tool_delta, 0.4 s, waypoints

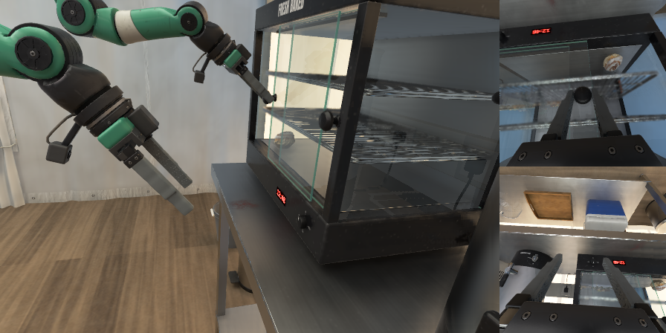R -88 196 402, 63 77 13, -20 0 98, 80. L 47 86 746, 73 66 19, -25 0 97, 34. Camera 1237, 2 35 94, 100 -7 0

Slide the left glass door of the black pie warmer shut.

R499501500500500500500 L500618501500500500488
